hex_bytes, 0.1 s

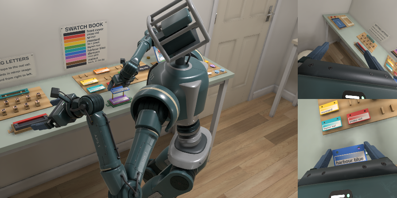R -111 842 1408, -33 81 49, 83 0 56, 99. L -310 619 821, -82 48 32, 27 -17 95, 110. Base. Camera 934, 4 54 84, 100 -7 0

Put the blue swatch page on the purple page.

7DD7F2821800800800388800800800800800800000800800800
